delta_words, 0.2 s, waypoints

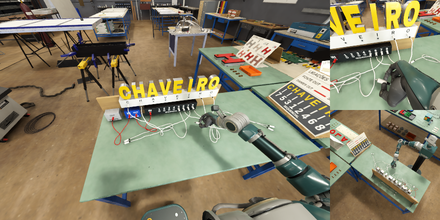R 204 535 402, -60 80 6, 29 15 95, 1, tips 18 34 107, 19 56 108, 6 45 63, -10 43 56, -22 42 51. Base. Head -11 46. Camera 667, 0 72 70, 100 0 0

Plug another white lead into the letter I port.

R left 3 up 5 away 18 tipnear 1 cw 9 tipleft 1 close 1t501508496i501491495m500500501r500500500l500500500 B500500500 E500500
